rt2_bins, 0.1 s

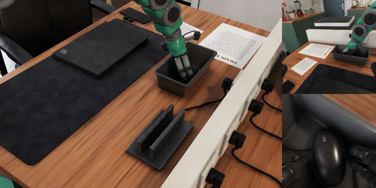R 876 -251 41, 40 -12 -91, -42 -91 -6, 64, tips 0 -41 145, 12 40 147, -12 40 147. L 654 89 296, 77 -59 -22, -63 -76 -16, 126, tips 0 75 145, 12 -74 147, -12 -74 147. Camera 263 -937 683, 41 64 -65, 86 -50 5

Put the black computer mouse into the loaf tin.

0 128 128 131 128 128 128 123 128 128 128 128 128 128 128 128 128 128 128 128 128 128 128 0 128 128 128 128 128 128 128 128 128
